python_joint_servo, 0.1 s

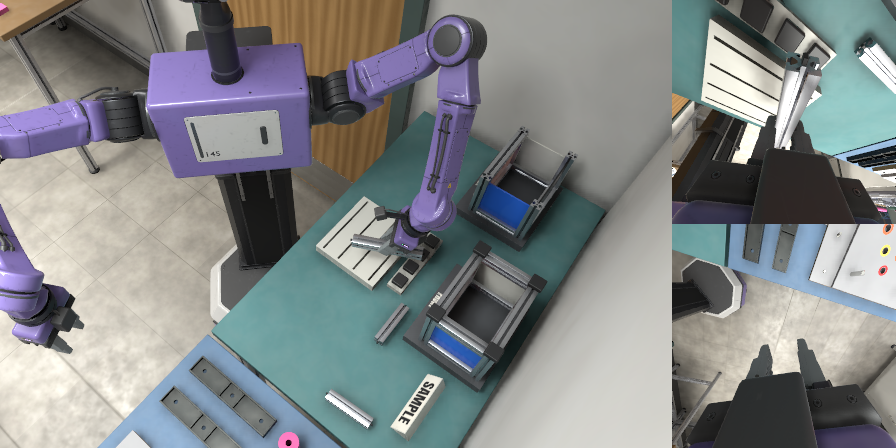R joints 129 55 57 91 -34 -110 -6, 530 -328 298, 0 0 -100, 95 -32 0, 38. L joints 167 43 -22 128 -13 -51 73, 313 327 129, -17 -38 -91, 93 -38 -1, 25. Torso joints 823. Base. Camera 937 111 1239, -53 8 -84, 13 99 1
right.servo_j([2.247, 0.962, 1.003, 1.584, -0.586, -1.915, -0.113])
right.gripper.move(0.038)
left.servo_j([2.911, 0.750, -0.393, 2.242, -0.227, -0.892, 1.280])
left.gripper.move(0.025)
torso.move(0.823)
base.move(0.000, 0.000, 0.000)

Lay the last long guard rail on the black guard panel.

right.servo_j([2.247, 0.962, 1.003, 1.582, -0.585, -1.916, -0.114])
left.servo_j([2.968, 0.596, -0.613, 2.216, 0.036, -0.896, 1.048])
left.gripper.move(0.000)
